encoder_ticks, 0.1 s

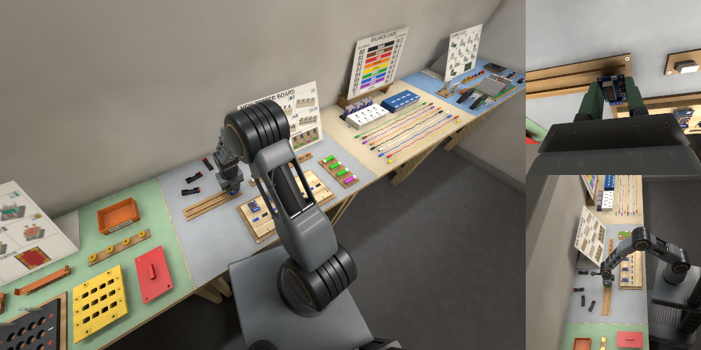R joints -15 41 106 0 32 2, 489 117 47, 1 1 -100, 21 -98 0, 36. Torso joints 526. Base. Head -19 53. Camera 10 143 746, 57 -20 -80, -32 -95 0
1876,2519,3259,2053,2409,2075,36,526,0,0,2048,1834,2648

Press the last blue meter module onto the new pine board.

1924,2475,3296,2053,2418,2028,26,526,0,0,2048,1833,2648
